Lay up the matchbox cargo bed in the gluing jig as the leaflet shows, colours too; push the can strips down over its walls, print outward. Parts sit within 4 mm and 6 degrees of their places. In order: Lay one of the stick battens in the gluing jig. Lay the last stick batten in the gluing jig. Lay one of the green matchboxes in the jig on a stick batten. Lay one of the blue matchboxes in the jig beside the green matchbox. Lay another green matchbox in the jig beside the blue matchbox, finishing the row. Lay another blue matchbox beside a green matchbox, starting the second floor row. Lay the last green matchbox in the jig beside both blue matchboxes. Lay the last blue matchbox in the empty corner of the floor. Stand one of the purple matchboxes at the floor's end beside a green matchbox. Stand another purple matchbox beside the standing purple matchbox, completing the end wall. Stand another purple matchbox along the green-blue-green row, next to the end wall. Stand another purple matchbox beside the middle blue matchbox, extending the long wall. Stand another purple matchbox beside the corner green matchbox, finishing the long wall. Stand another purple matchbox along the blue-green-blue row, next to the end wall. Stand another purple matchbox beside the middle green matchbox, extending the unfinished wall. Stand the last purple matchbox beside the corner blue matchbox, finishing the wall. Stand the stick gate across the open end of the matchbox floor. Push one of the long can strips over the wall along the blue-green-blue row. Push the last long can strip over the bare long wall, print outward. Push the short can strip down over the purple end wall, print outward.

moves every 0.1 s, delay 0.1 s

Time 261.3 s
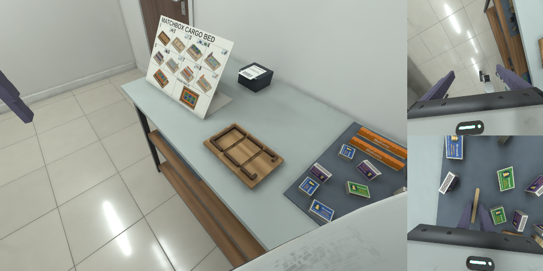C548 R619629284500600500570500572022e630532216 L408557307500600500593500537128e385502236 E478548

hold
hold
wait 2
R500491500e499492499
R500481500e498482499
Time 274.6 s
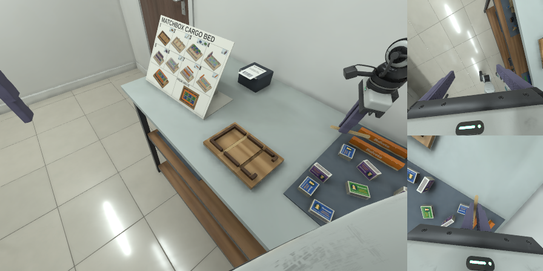C548 R615611357504600508539490592009e631535279 L408557307500600500593500537128e385502237 E478548

R447501485499479502500
R448501486500479501500
R448501486500478501500
R448500486500478501500
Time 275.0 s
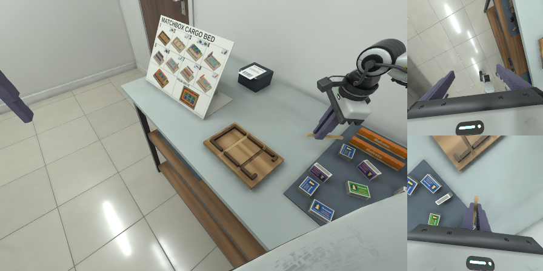C548 R592612351501600509507491599009e631535280 L408557307500600500593500537128e385502236 E478548

R448500486500479501500
R448500486501479501500
R448500486501479501500e489501519 Le500500500
R448500485501479501500
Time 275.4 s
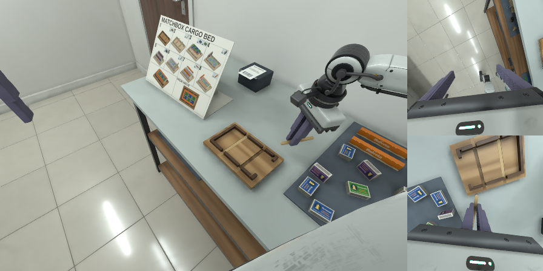C548 R568612344497599510474489596009e628537287 L408557307500600500593500537128e385502236 E478548

R448499486502478501500
R450502486501479501500
R457508488501483501500
R466516490501487501500
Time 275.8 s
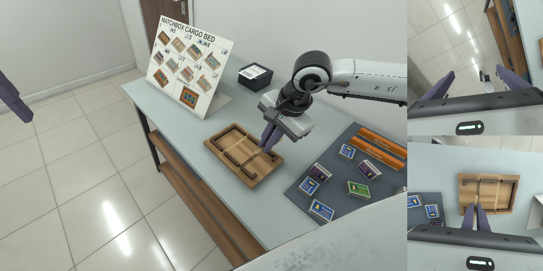C548 R546612338493599511445487583009e620538298 L408557307500600500593500537128e385502236 E478548

R479520494501493501500
R492519498
R499513500
hold
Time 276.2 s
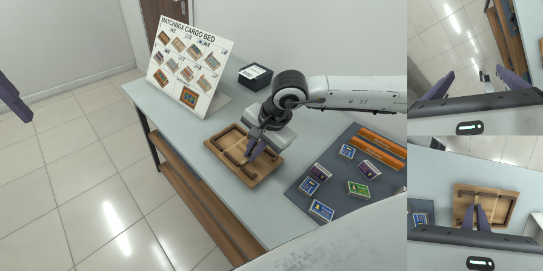C548 R538620336491599511438486577009e614542304 L408557307500600500593500537128e385502236 E478548

R500500500500500500500
hold
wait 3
R501503501
R501505502
